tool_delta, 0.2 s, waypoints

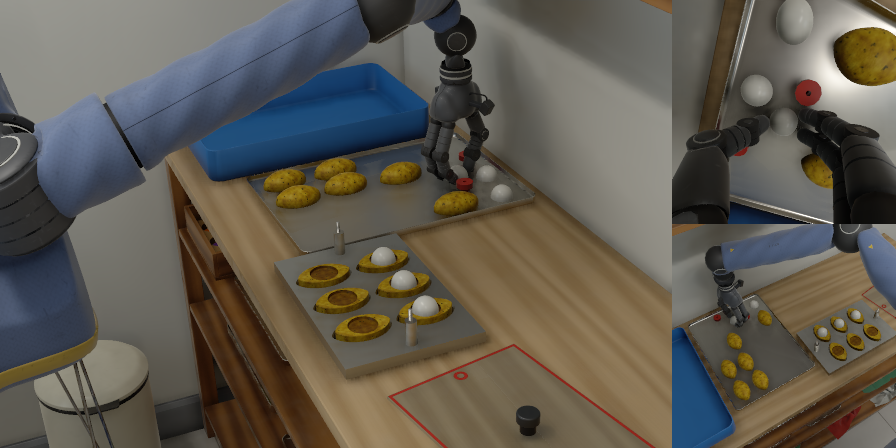R 177 930 1951, 1 100 0, -76 1 -65, 37, tips 0 -31 177, 15 28 178, -15 29 179. Base. Camera 958, -3 47 88, 100 6 0

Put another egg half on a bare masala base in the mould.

R500500501500500500499t500502499i500499500m500497499 B500500500
